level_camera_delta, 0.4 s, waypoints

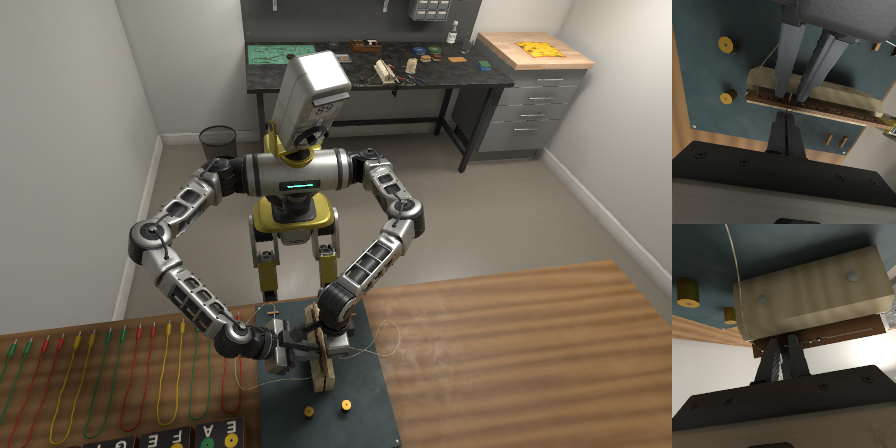R 0 852 389, 80 58 15, -18 0 98, 14. L 46 848 398, 1 100 1, -18 0 98, 1. Base. Camera 1808, 5 72 69, 100 -7 0

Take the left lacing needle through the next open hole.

L492500499500500500499 B500500500
